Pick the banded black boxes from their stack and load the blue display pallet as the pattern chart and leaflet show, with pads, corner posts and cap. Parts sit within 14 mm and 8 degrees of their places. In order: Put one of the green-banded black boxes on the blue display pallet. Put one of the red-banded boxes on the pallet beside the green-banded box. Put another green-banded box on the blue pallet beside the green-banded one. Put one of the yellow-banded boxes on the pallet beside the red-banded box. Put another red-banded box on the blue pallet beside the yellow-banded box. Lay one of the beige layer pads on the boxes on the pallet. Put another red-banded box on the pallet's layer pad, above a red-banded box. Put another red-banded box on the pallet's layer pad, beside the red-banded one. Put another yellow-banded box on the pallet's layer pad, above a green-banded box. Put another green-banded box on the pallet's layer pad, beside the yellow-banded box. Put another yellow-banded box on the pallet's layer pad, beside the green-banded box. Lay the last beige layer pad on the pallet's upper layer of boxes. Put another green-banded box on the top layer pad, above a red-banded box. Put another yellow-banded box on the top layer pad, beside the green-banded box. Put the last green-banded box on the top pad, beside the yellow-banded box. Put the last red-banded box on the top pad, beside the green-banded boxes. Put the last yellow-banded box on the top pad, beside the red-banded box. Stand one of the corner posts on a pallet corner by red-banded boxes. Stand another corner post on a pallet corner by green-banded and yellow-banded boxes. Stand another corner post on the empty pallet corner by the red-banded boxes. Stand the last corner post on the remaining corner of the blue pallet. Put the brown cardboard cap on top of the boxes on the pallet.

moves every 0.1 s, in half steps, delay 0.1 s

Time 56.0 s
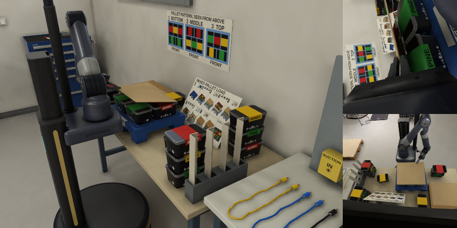C528 R421660642593535493465590475007e374559630

R499540496
R501524497
hold
hold
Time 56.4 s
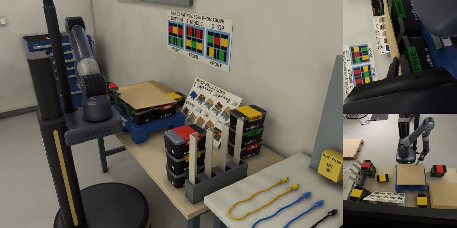C528 R419671642593535492464590475010e369566637

hold
R504494501499500504516
R504490501
R493494492
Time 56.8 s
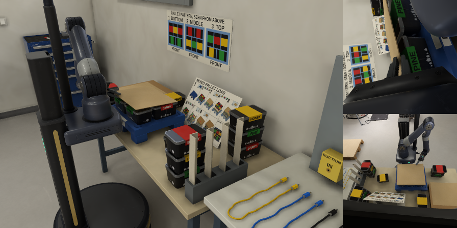C528 R419671642593535492464590475010e370566636

R478498484
R468496479
R466492477
R468486477
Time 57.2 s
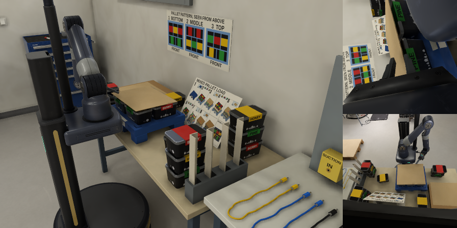C528 R416670639593537492462589475026e367564633

R472482484499500503540
R476490512496504514540
R480504542496508526540
R477514572493508538540
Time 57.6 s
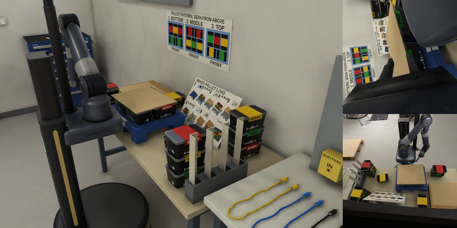C528 R410667636592538492461588474037e366560627

R469516594492504549540
R463512610493500557540
R461510617495496558540
R459508624500490559533
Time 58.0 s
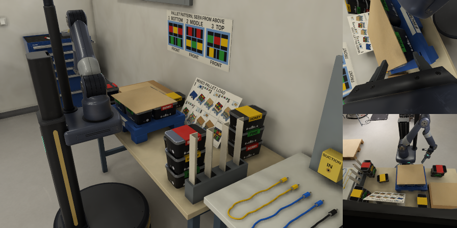C528 R402670656572568485431566471077e377556628

R460506621505486555500
R460502621508482552500
R462502621511480549500
R469502610513478542500
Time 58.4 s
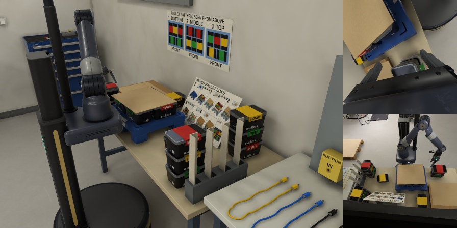C528 R393671684539592491413533464110e386557632

R475502596515480533500
R481500573514484525500
R490502547509488516500
R495502523505494509500
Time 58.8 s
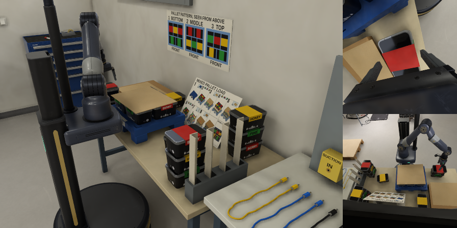C528 R387672705515599503412514454110e390561637

hold
R499500498
hold
R503500495500502500500
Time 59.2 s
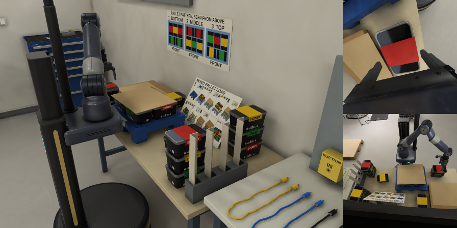C528 R386672708511599506413512452110e391561639

R517498480500510500500
R535496464501522502500
R554494445501534504500
R567492433501544504500
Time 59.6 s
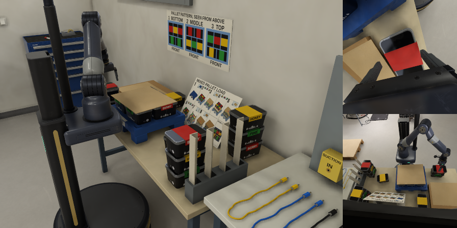C528 R391672703510599505408511463110e392559636

R577492424501550504500
R584492415500554506500
R584494415500556506500
R584496415499556504500
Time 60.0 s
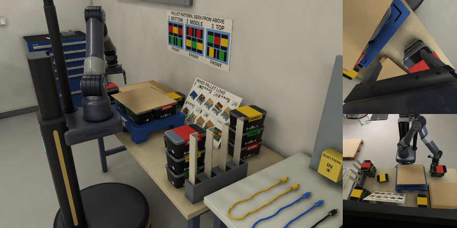C528 R408670687507600502400507500110e401552627

R586496412501558504500
R586496412501558504500
R586498414501558504500
R586500414499556504500
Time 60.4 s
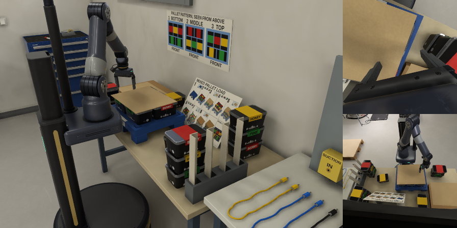C528 R427669668504600500410503543110e409547616

R584500415499556503500
R582500420501554502500
R572502429501548502500
R563506439501542502500
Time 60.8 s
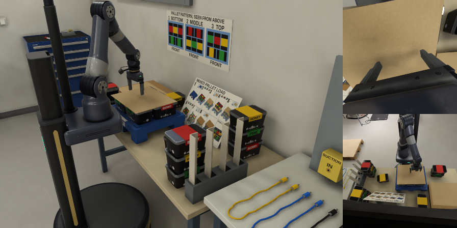C528 R445670651501600500434500576110e416545607

R546510454500530500500
R531514471498518501500
R517520486498510501500
R505524496
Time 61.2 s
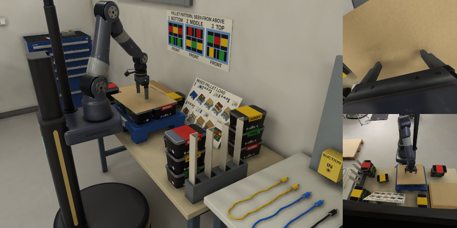C528 R453672642499600500451500587110e421545604

R499520498
R500514500
R503510503
R506510506500502500500
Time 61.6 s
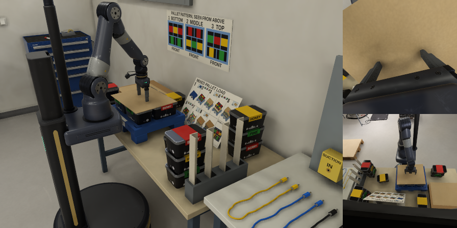C528 R454675642500600500452500588110e423546607

R509510510
R509510510500502500500
hold
R505508503
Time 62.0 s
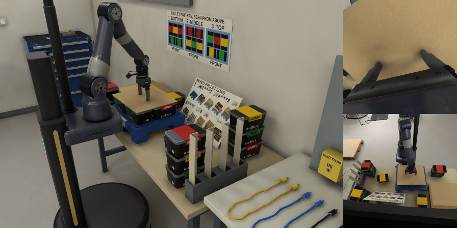C528 R455675644499600499453500588110e424547608

R503494501
R503482501
R500482500
hold
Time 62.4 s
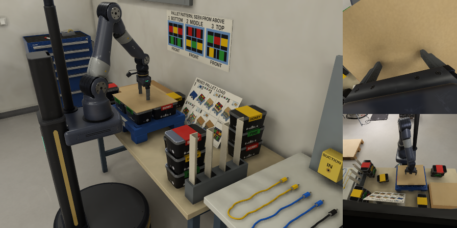C528 R455674644500600499453500588110e423546607

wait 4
R499500498
hold
hold
R490488507502494499500
R479476519502486499500
R456480541501472502500
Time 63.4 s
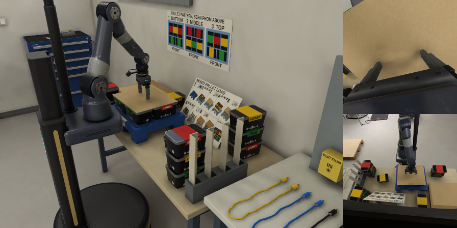C528 R454672645500600500452500588110e422546606

R435492560499458504500
R421498575499448504500
R414498581501442504500
R413498584501442504500
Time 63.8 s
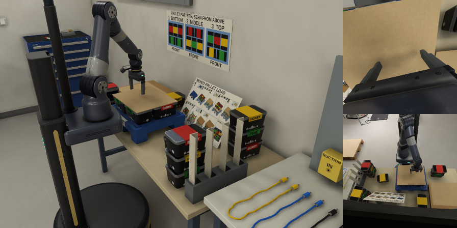C528 R444669655498600499433499574110e417546610

R411496584502440506500
R413496584502440508500
R412498582502442508500
R411502584502442506500
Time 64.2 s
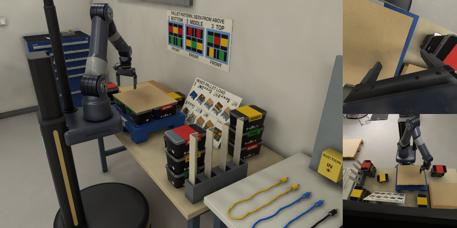C528 R423669675495600498406496533110e411549620

R414504581502442506500
R416508581502440508500
R418508580504442507500
R426508571504450505500
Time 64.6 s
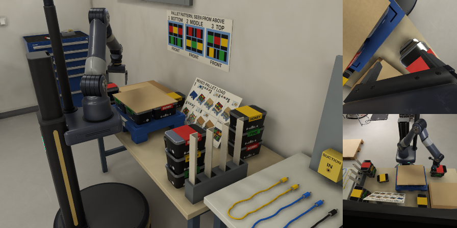C528 R404670694492600496401492488110e404556632

R436506558502458506500
R453504544501468504500
R468504531501476504500
R483502514
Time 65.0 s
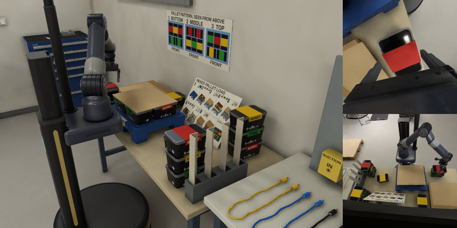C528 R390672707490599494410489457110e398563642

hold
R499498498502500499500
R502498499
R502502499
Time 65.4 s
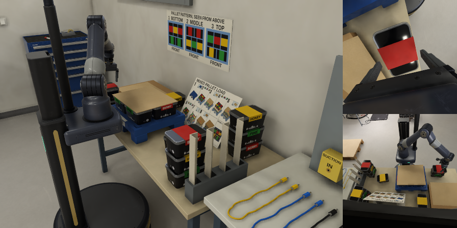C528 R387672709490599494413488452110e397565643

R502516499500498500500
R503530501500496500500
R501534502
R499528498
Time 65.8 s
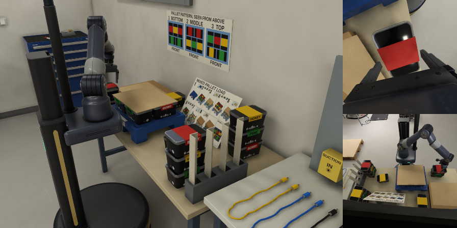C528 R388676709490599494414488451110e397567645

R496518495
R492508494
R494508495505500494500
R497512497507500487500
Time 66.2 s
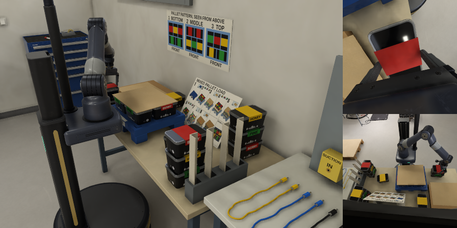C528 R387680709490599494414488451110e396569647

R499516498508500487500
R501520497507500489500
R501514497504500492500
R501506497501500497482
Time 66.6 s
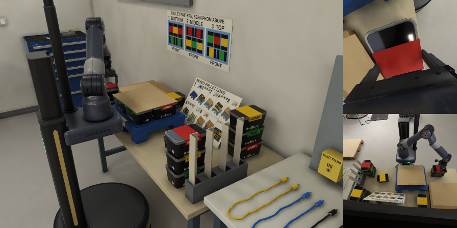C528 R387684709499600500413499450110e393568646

hold
hold
hold
R501496497
R501474497
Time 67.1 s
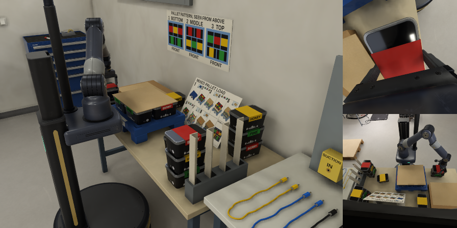C528 R387685709501600500413501450109e393569646

R505448496
R524424488
R545412477500498500500
R567414466
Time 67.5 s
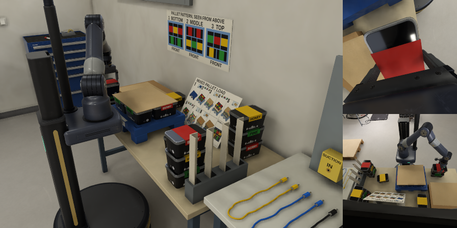C528 R390674707500600500413500450109e395564642

R586420459500498500500
R593430454
R594434454500498500500
R602454449
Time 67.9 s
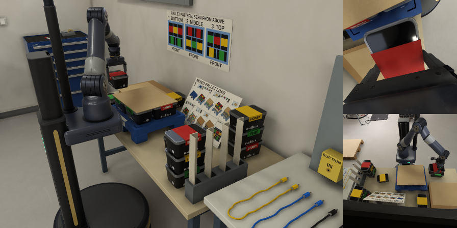C528 R409658699500600500414500449109e403554629

R607474448499498498500
R613484446499496498500
R611486446
R610488445502498499500
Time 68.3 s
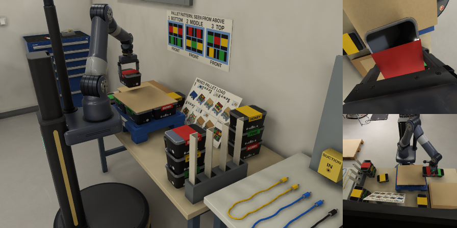C528 R432653688500600500415500447109e411549620

R609488445500498500500
R596488453500498500500
R584490459499498498500
R562492470
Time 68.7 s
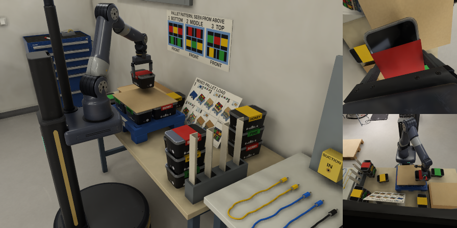C528 R454652677499600500416499445109e418548615

R542492479
R522492489500498500500
R506494494
hold
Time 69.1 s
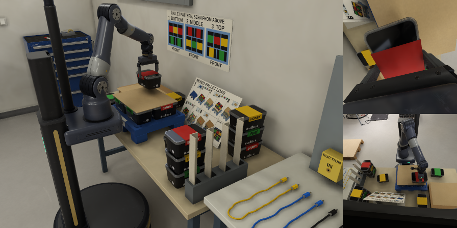C528 R461651674500600500417500444109e422548613

hold
R497508499
R497522499
R499528498
R499526498
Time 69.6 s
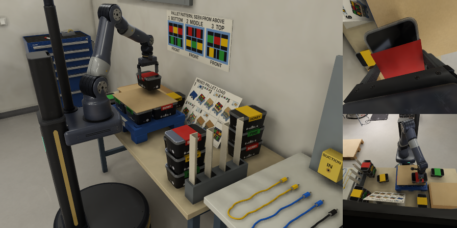C528 R461654674500600500417500444109e423549614

R499520498
R499514498
R499506498
hold
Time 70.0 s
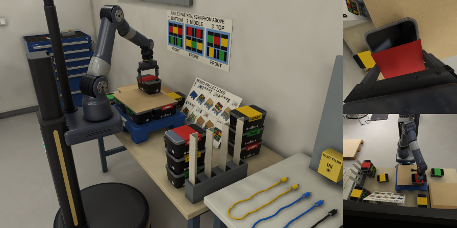C528 R461660674500600500417500444109e424551617

R499498496500500500500
hold
R499502496500500500510
hold
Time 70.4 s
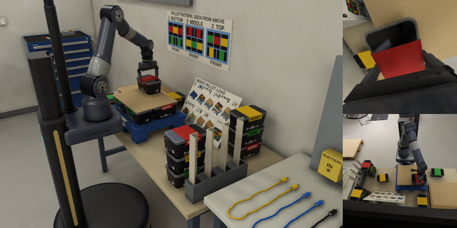C528 R461660674501600500417501444109e424551617

R499500496
R499488498
R499474498
R501456496500502500500
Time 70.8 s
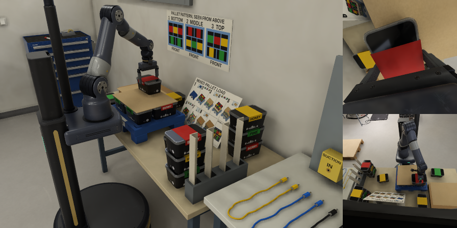C528 R461660674501600500417500444110e424550617

R502448487500504500500
R511454455500512500500
R524466421500520500500
R530484396501528497500
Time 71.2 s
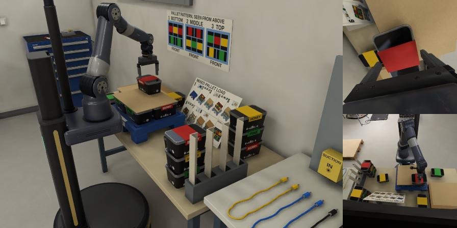C528 R462650670501600500414501448110e421547610

R534496382501532497500
R536502380499532498500
R537502377499532498500
R537502377499534498500
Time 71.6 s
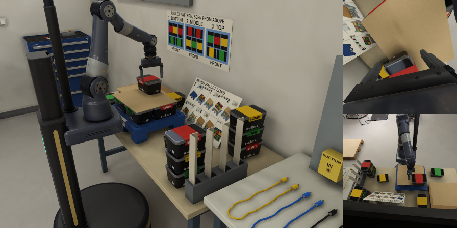C528 R469648650502600501406502465110e418542597

R535502378499534496500
R535504378499534496500
R535504378499532496500
R537502377497532499500
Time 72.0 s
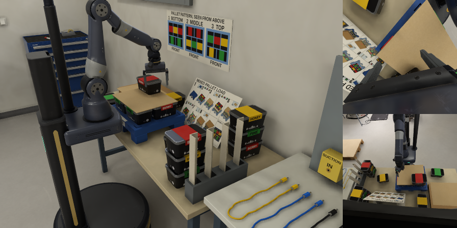C528 R477649620504600501400504493110e415540587

R538502379497532499500
R538502379499534496500
R535502378497534497500
R536502375497532497500
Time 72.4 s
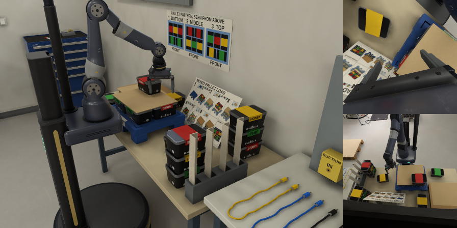C528 R485649594505600500402505518110e416540582

R538504375497532497500
R537504377497534497500
R536504380497534499500
R536502380497532499500
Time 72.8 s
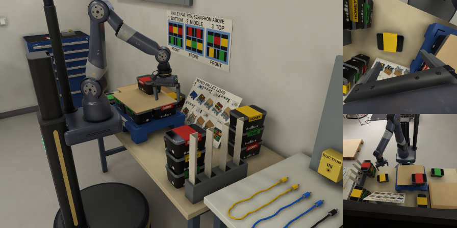C528 R493650568507600497410507542110e421541577

R537502377497532497500
R537502377495534497500
R538504375496534499500
R536504380497532499500
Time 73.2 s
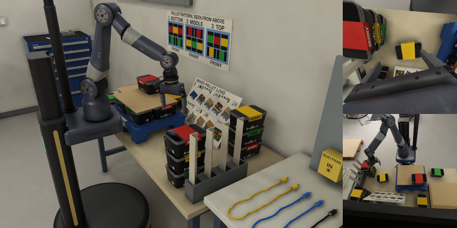C528 R501651542507600494423509563110e431545568

R534502382497532497500
R532502394497530497500
R526502408497526499500
R520502431497518499500
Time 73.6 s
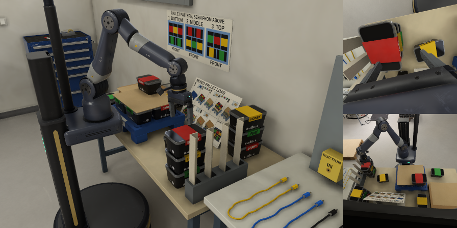C528 R509651517507599492440510579110e440551557

R515502453497512499500
R507500477497506499500
hold
hold
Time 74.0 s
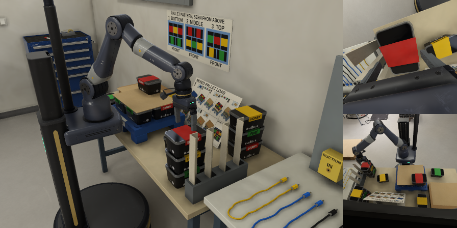C528 R512652506506599490448511585110e444555552

hold
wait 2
R499498503
hold
R499498503
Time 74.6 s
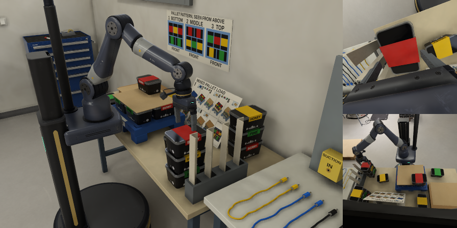C528 R512652506506599490448512585110e444555552

hold
hold
R499516503
R499532503500502500500
R501536502
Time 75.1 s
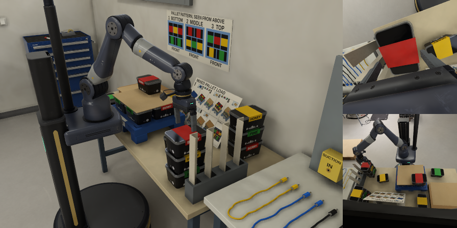C528 R512653506506599490448512585110e444555552

R500528500
R501516496
R504508492501500502500
R503508495506500505500
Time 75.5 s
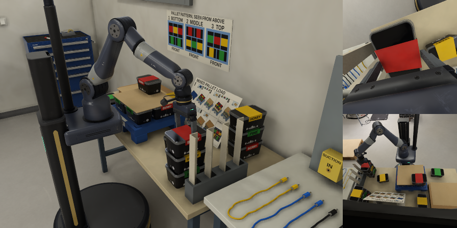C528 R512659506506599490449512585110e447557550

R500514500513500507500
R500518500514500506500
R498520501513500507500
R498514501
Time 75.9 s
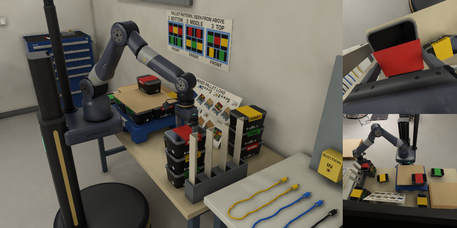C528 R513663505501600498449502586110e450561547

R499506503501500502482
hold
R500498500500500500500
hold
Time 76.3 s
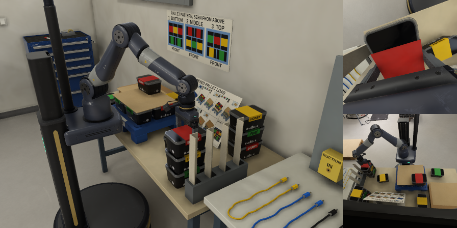C528 R513664506500600500449500586109e452563546

R498494501
R499474503
R497450511500496500500
R492440540500486500500
R483446574500474500500
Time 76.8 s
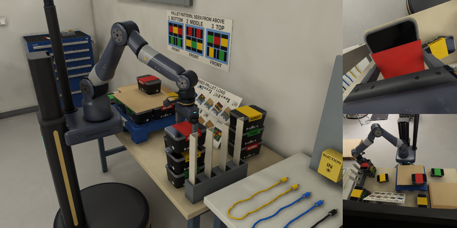C528 R513658507500600500447500585109e450561547

R478464603500464500500
R476482618500458500500
R474492625500456500500
R475494621500458500500
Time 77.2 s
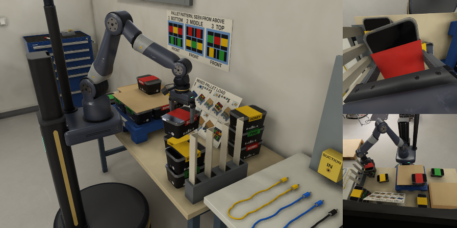C528 R508653530499600500425500567109e443552559

R474494623502458499500
R476492623502458499500
R474492625500456500500
R476494623500456500500
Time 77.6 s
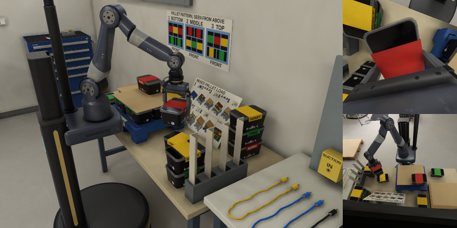C528 R503652556500600500408500539109e435546570

R476494623503456501500
R475494621503458501500
R476494623500458500500
R476492625500456500500
